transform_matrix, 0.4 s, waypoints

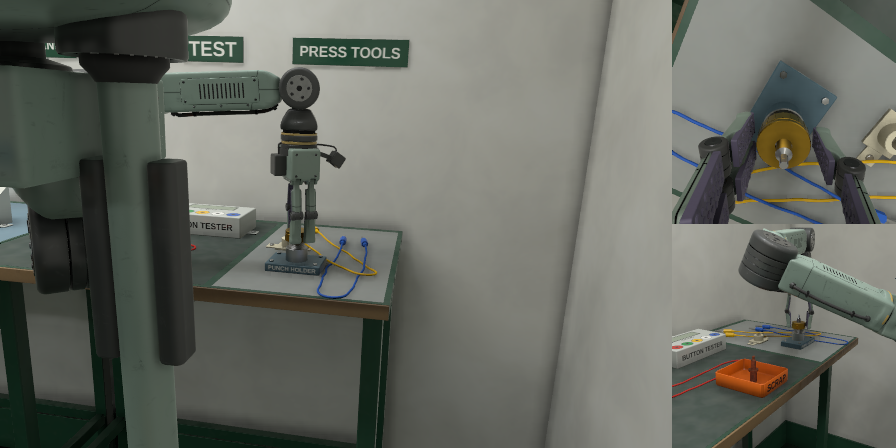R 600 -150 73, 0 0 -100, 85 52 0, 48. Camera -274 -361 301, 96 15 -23, 17 -99 4
matrix: -0.520 0.854 -0.001 0.600 0.854 0.520 0.000 -0.150 0.000 -0.001 -1.000 0.073; gripper: 0.048

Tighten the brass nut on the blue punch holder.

matrix: -0.996 0.093 -0.001 0.601 0.093 0.996 -0.002 -0.150 0.000 -0.002 -1.000 0.073
